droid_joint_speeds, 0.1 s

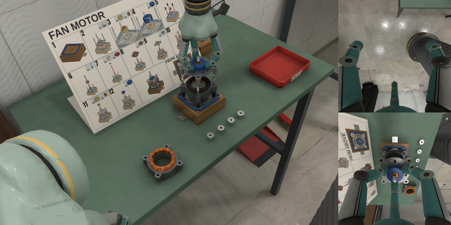R joints 106 39 -104 80 -111 106 64, 574 -273 166, 0 0 -100, -51 86 0, 34, tips 0 -25 146, 22 13 146, -21 12 146. L joints 114 44 -104 85 -112 115 -88, 539 290 231, 0 0 -100, 0 -100 0, 142, tips 0 82 147, 71 -41 147, -71 -41 147. Torso joints 350. Base. Camera 377 362 676, 29 -63 -72, -93 -35 -7

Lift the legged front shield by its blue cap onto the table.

[0.17, -0.05, -0.03, -0.11, 0.04, 0.17, -0.15, 0.87, 0.000, 0.000, 0.000, 0.000, 0.000, 0.000, 0.000, 0.000, 0.000, 0.00, 0.00, 0.00, 0.00, 0.00, 0.00, 0.00, 0.00, 0.000, 0.000, 0.000, 0.000, 0.000, 0.000, 0.000, 0.000, 0.000, 0.000, 0.000, 0.000, 0.00]
